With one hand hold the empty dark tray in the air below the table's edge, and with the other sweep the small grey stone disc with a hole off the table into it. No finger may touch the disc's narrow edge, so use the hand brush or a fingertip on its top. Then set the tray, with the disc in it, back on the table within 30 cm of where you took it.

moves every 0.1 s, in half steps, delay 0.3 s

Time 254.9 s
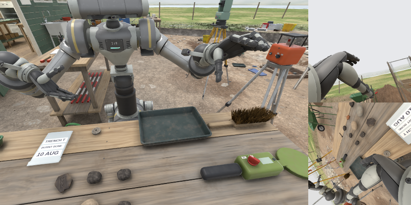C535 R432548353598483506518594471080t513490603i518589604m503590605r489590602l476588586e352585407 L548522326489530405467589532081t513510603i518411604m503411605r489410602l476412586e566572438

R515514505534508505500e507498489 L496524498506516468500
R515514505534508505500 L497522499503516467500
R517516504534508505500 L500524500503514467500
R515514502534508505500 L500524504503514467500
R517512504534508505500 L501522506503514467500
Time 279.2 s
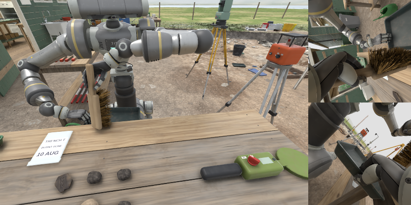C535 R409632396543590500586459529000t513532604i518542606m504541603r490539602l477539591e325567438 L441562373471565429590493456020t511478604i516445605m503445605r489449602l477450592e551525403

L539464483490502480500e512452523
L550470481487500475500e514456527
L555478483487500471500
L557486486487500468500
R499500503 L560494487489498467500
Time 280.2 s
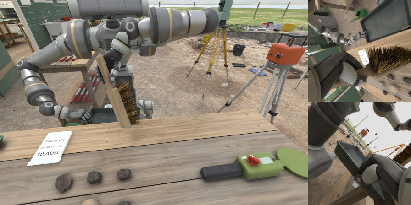C535 R408632397543590500586459529000t513532604i518542606m504541603r490539602l477539591e324566438 L464552366496560420578452460020t512478604i516445606m503445605r489450602l477450592e556508413

R508466528 L583532501497502469500e529510532
R512454523 L588532502500504469500e533514538
R514442515 L594528504505508474500e539522549
R514432508501498497500 L596524504508510479500e543524558
R517426504 L599518505511512484500m501508497r500500501l500501500e542526565
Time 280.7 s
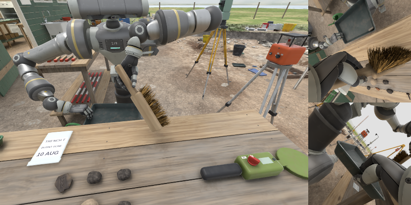C535 R409628405543590499587459529000t513532604i518542605m504541603r490538602l477539591e321558440 L485559365513553416559428463020t513478604i516445606m503446605r489450602l477450592e562508420

R516426500 L601510504512514485500e535526565
R520430497502498496500 L601502504516514488500
R523436491 L601498504520516490500r500502499
R530448479 L603498503521516492500
R537462465 L603496503521516492500
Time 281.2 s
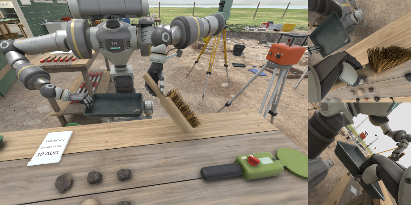C535 R413610407543590500586459530000t513532604i518542605m504541603r490538602l477539591e319541435 L512565367514557419541422452020t514478605i516445606m503446605r489450602l477451592e573515437

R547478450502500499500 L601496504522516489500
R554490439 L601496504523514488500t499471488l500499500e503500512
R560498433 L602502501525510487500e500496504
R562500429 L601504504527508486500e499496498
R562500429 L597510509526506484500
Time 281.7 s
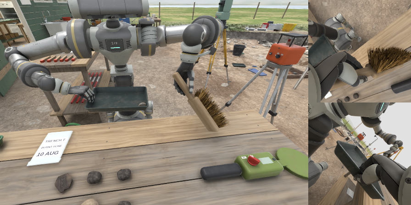C535 R422598400543590502586459530000t513532604i518542605m504541603r490538602l477539591e322555434 L540564369508571430526431432020t514478605i516445606m503446605r489451602l477451592e578521449

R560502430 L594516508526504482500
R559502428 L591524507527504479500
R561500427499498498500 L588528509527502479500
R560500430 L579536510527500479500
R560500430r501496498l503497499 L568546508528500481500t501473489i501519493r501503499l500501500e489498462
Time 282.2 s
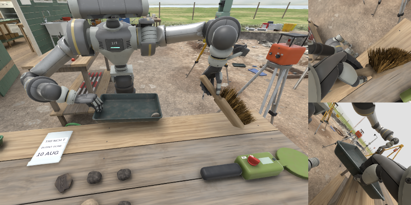C535 R439598381543590502586459530000t513532604i518542605m504541603r490538602l478539591e340580417 L567567371512585450513448416020t513478604i516445605m503446605r489451602l477450592e577520448

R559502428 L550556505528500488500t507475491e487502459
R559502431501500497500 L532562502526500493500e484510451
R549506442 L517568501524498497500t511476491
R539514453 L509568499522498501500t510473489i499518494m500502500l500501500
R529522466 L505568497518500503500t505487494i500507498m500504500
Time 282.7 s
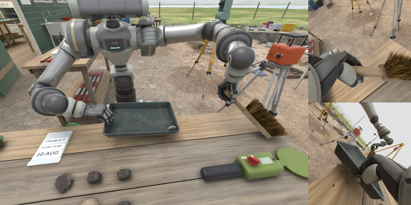C535 R456599362542591503586459531000t513532604i518542605m504541603r490539602l478538591e361585399 L588579374526593473505471404013t505474603i518444606m504454602r490453601l477451592e575521439

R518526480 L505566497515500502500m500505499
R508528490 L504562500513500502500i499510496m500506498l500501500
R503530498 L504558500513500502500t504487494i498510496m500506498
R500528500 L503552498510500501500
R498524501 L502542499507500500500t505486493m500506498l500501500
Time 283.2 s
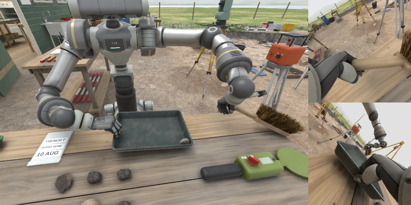C535 R466604350542591504586459531000t513532604i518542605m504541603r490538602l478538591e374586392 L591598374526596493506491401000t511459599i518457603m504454604r490454601l477452592e570528426

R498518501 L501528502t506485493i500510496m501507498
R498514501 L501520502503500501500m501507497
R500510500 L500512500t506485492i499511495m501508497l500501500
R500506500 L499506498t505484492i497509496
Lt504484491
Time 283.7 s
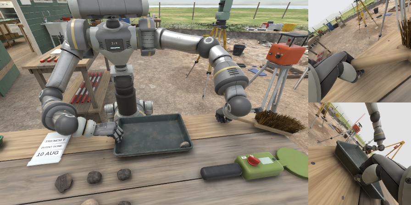C535 R466611350543590503586458531000t513532604i518542605m504541603r490538602l478538591e375588394 L592611375525597501506499400000t510459600i517459603m503454604r490454601l477453592e566536418

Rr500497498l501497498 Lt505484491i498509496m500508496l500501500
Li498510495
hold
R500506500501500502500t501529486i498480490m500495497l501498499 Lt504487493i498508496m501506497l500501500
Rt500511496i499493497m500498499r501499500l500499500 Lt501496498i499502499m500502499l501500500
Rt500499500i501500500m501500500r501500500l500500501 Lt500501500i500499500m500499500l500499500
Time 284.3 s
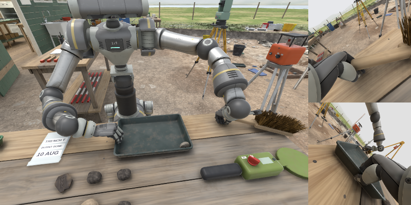C535 R466612350543590503585458531000t513532604i518542605m504541603r489539602l478538591e375589394 L592613375525597501506500400000t511458600i519461603m503455605r490454601l477455592e565537417

Ri501500500m500501500r500501500l500501500 Lr500499500l500498500
Rt500499500i500501500m500501500 L500502500t500501500i500499500m500499500r500498500
Rm500501500r500501500 Li500499500m500499500l500498500
Rt500497500i499502500m500503500r500503500l500503500 Lt501503500i500497500m500496500r500496500l500496500
Rt500494500i500508499m500508501r500509500l498510501 Lt501511502i501491501m500492500r500493501l500493500
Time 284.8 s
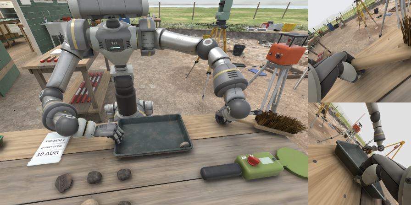C535 R466612350543590503586459531001t513530605i519544606m504542603r490540602l477539591e375589394 L592613375525597501506500400000t510460600i519459603m503454605r490454601l477454592e565537417

Rt500489500i500514499m500511501r500513500l500518500 Lt502519504i500487502m500488501r500490501l500491500
Rt500484500m500513501r500515500l500515500 Lt502521504i499485502m501485501r500490501l499488500
Rt500483500i500508500m500509501r500509500l500511500 Lt501517502i499485501m501482500r499484501l499487500
Rt500483500r500507500l500507500 Lt501514501i498487500m501480499r499480500l500488500
Rt500485501l500504500 Li499491500m500485499r499482500l501493500
